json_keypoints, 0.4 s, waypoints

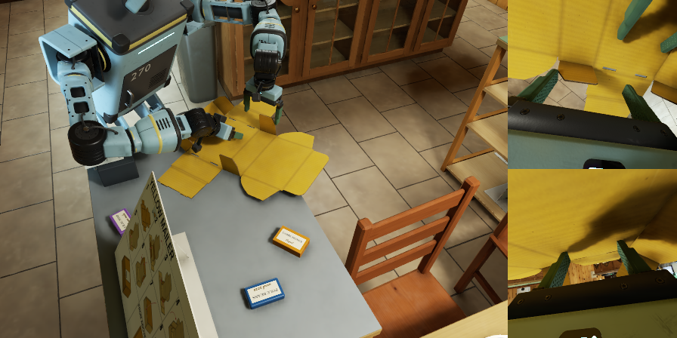R 480 -21 18, -3 72 -69, -100 -4 0, 80. L 555 67 71, -6 0 -100, -100 -7 6, 109. Base. Camera 1179 -841 946, -41 56 -72, 81 58 -1
{"right": {"points": [483.2, -107.7, 100.7, 529.5, -18.7, 18.1, 430.0, -22.8, 18.0]}, "left": {"points": [562.9, 67.4, 190.5, 491.2, 62.8, 74.8, 619.4, 71.3, 66.7]}, "base": [0.0, 0.0, 0.000]}

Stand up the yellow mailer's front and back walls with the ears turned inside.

{"right": {"points": [482.0, -106.8, 87.5, 527.5, -20.0, 2.1, 428.0, -24.7, 2.5]}, "left": {"points": [534.9, 64.9, 213.7, 450.2, 59.9, 107.6, 575.4, 67.9, 84.0]}, "base": [-0.3, 0.0, 0.000]}
